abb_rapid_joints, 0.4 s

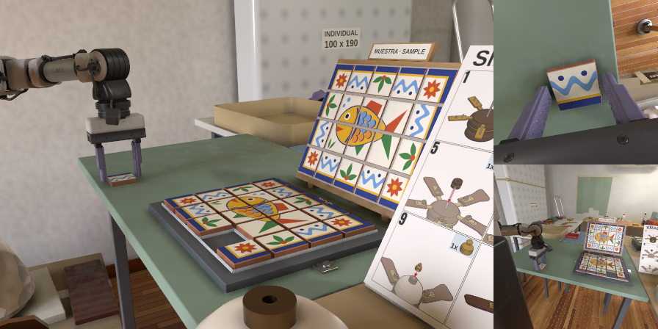R joints -68 85 90 141 -87 -94 28, 542 -17 19, -1 -1 -100, -98 19 1, 60. Torso joints 612. Base. Camera 181 -928 285, 59 77 -26, 79 -62 -4
MoveAbsJ [-68.0,84.8,90.1,141.4,-87.3,-93.6,27.6], vmax, fine, tool0;
g_MoveTo 60.0;
Set_torso [612.1];
Set_base [0.0,0.0,0.0];

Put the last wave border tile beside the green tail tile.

MoveAbsJ [-68.0,84.9,89.9,141.4,-87.5,-93.7,27.6], vmax, fine, tool0;
g_MoveTo 45.2;
Set_base [-0.1,0.0,0.0];
